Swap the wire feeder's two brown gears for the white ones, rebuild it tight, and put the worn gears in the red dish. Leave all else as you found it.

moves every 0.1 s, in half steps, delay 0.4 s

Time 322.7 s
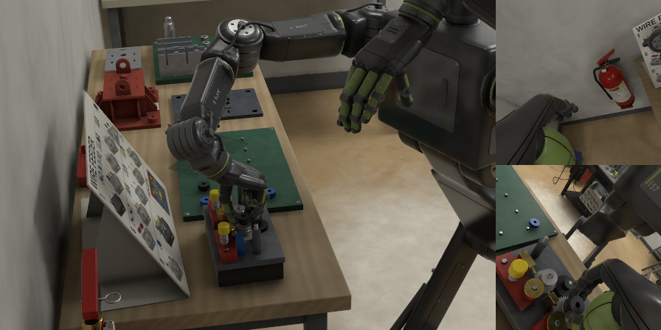C528 R493696573500600499594501535018t515530624i524562625m507565625r490542558l478541553e489630634 L545620520501600501584499554096t515512623i521394624m504394625r487393622l472396602e622605494

R504498502498612499500t501507498m500495498
R504498502497602501500i499497499m500496499
R504496502497588501500t501506498
R504496502497552501500r500500501l501500501
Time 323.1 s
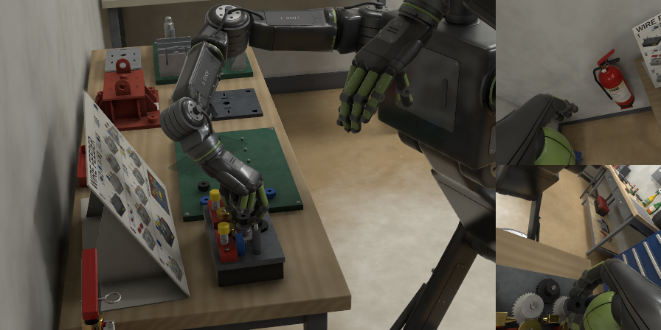C528 R493696574500600500588500453018t515531624i524562625m506565625r490543557l478542551e485627655 L545620520501600501584499554096t515512623i521394624m504394625r487393622l472396602e622605494

Rm500495498
R501498503500502500500t502509498i499496499m500494498
Rt502511497i499495498m500493497r500500499l500500499
R501496503500498500500t501508498i500496499m500495498l500500499
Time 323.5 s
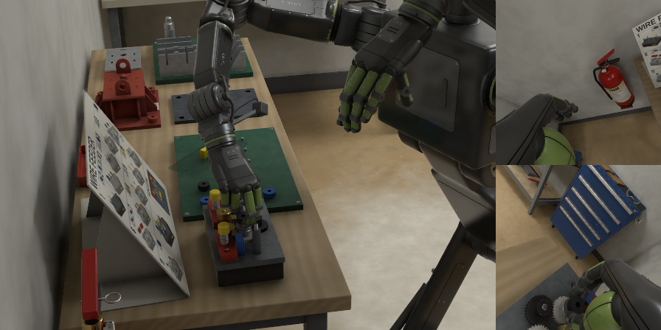C528 R494696574500600500537500407018t515531624i523562625m506565625r490543556l478541551e487616664 L545620520501600501584499554096t515512623i521394624m504394625r487393622l472396602e622605494

R501496503500490500500t500502500i500499500m500499500r500500499l500500499
R501498503500476500500t500498500i500501500m500501500r500500501l500500501
R499498502502444501500t500496500i500503500m500504500r500500501
R498498504501412503500t499495500i500504500m500505500
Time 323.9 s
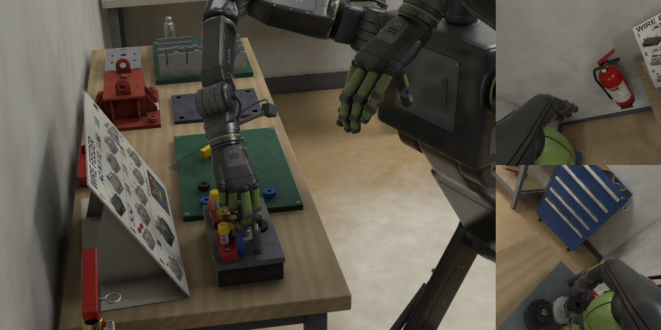C528 R494696574500600499535499406018t515531624i523562625m507565625r490542557l478541552e487616664 L545620520501600501584499554096t515512623i521394624m504394625r487393622l472396602e622605494

R498500504500394500500
R499500502500388500500m500501500
R502498501502384501500i500502500r500500501l501500501
R502498501502386501500i500502500r500500503l501499503
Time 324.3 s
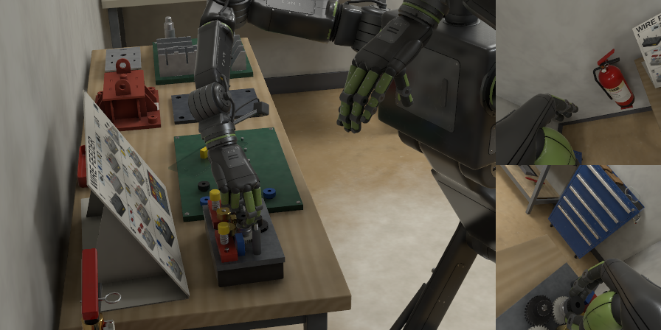C528 R494696574499600500560500420024t515528624i524565625m507567625r490542557l478541552e485625660 L545620520501600501584499554096t515512623i521394624m504394625r487393622l472396602e622605494

R502498501502386501500r500500504l500499503
R502498501501386503500i500501500r500500504l500498505e533498399
R500498500501384503500r500497504
R498496499503384503500r500498504l501499503
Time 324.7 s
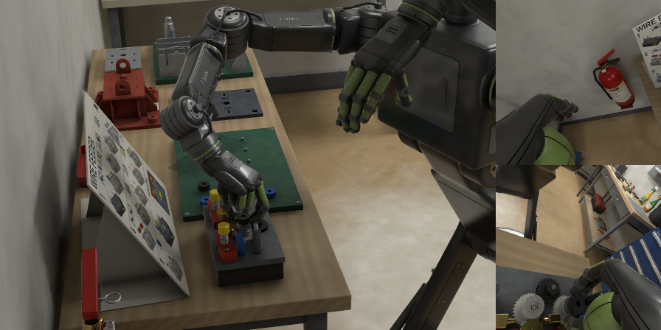C528 R493696574500600498600500491029t515525624i524568626m507570625r490542558l478541553e486632641 L545620520501600501584499554096t515512623i521394624m504394625r487393622l472396602e622605494

R500498500503384503500r500499503
R499498502500384504500l501500501
R499498502500386504500r500500501
R499496502501386503500
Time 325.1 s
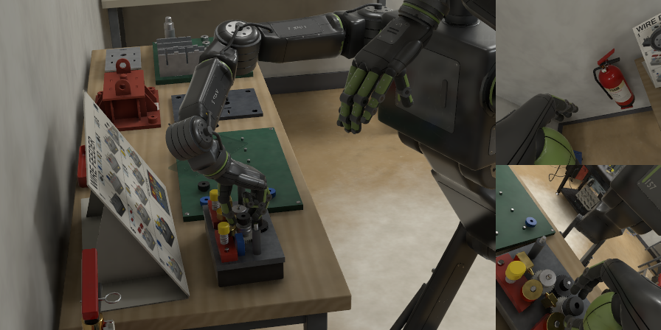C528 R493696573502600498573501568030t515525624i524569626m507569625r490541563l478539558e493631623 L545620520501600501584499554096t515512623i521394624m504394625r487393622l472396602e622605494

R502498501502386501500e504460506
R502498501502386501500
R502498501499386502500
R502498501499386502500
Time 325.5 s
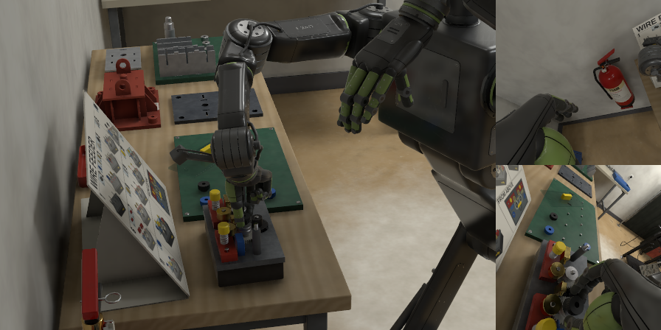C528 R493697573501600499497502600030t515525624i524569626m507569625r490540566l479539559e496626619 L545620520501600501584499554096t515512623i521394624m504394625r487393622l472396602e622605494

R503498503500386500500
R503498503502388501500
R503498503500386500500
R503496503500386500500
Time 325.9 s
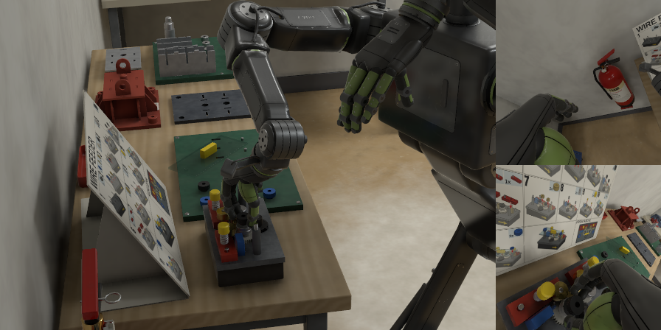C528 R493697573501600499422501563030t515524624i524569626m507569625r490540566l479539559e494618626 L545620520501600501584499554096t515512623i521394624m504394625r487393622l472396602e622605494

R502496505500388500500e482492597
R502498505500388500500
R500498504498394499500e495496587
R500500504498402499500
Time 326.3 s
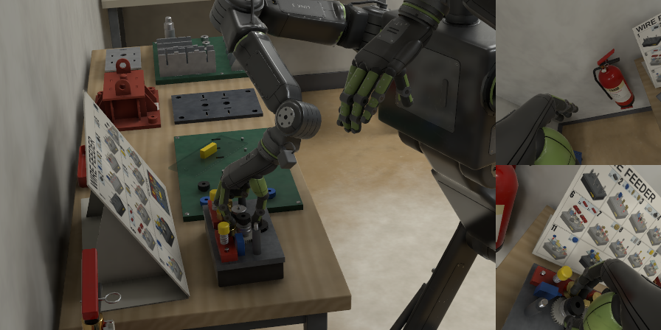C528 R494697573501600501401502483030t515524624i524569626m507569625r490540566l479539559e490613642 L545620520501600501584499554096t515512623i521394624m504394625r487393622l472396602e622605494

R499496502497426501500
R497496501497462501500
hold
hold
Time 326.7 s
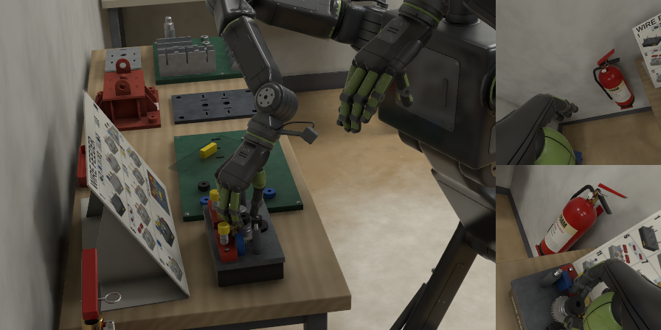C528 R495697574501600501444502417029t515524624i524569626m506568625r490540566l479539559e488612660 L545620520501600501584499554096t515512623i521394624m504394625r487393622l472396602e622605494

R502498501
Rt500505500i500495500m500495500
R501498503501506498500
R501498503501514498500t500505500i500495500m500495500e495516502
